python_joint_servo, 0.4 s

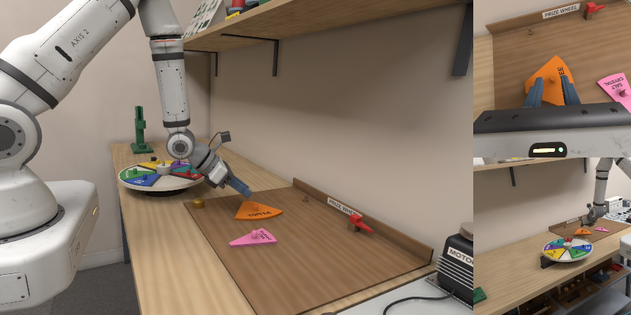R joints -29 37 135 -142 45 -6, 551 163 79, 79 -6 -61, -8 -100 -1, 30. Torso joints 512. Camera 315 -546 374, 27 93 -26, 96 -27 3
arm.servo_j([-0.510, 0.648, 2.351, -2.483, 0.794, -0.102])
arm.gripper.move(0.030)
torso.move(0.512)

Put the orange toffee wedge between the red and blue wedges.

arm.servo_j([-0.482, 0.721, 2.288, -2.518, 0.800, -0.091])
